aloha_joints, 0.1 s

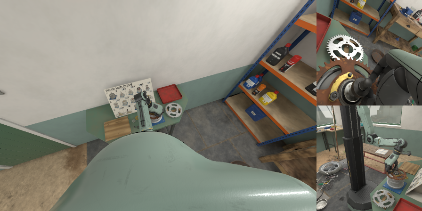R joints 1 15 86 -32 -109 101, 546 -110 141, 3 8 -100, -34 -94 -9, 4, tips 22 39 129, 24 73 131, 8 52 89, -13 48 79. Torso joints 826. Base. Head -14 58. Camera 98 -17 992, 52 -13 -85, -24 -97 0
[0.015, 0.257, 1.493, -0.557, -1.899, 1.762, 0.03, 0.022, 0.039, 0.129, 0.024, 0.073, 0.131, 0.008, 0.052, 0.089, -0.013, 0.048, 0.079, 0.826, 0.000, 0.000, 0.000, -0.243, 1.006]

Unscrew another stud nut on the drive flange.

[0.016, 0.253, 1.498, -0.559, -1.890, 1.745, 0.00, 0.022, 0.044, 0.129, 0.025, 0.068, 0.131, 0.008, 0.052, 0.089, -0.013, 0.048, 0.079, 0.826, 0.000, 0.000, 0.000, -0.243, 1.006]
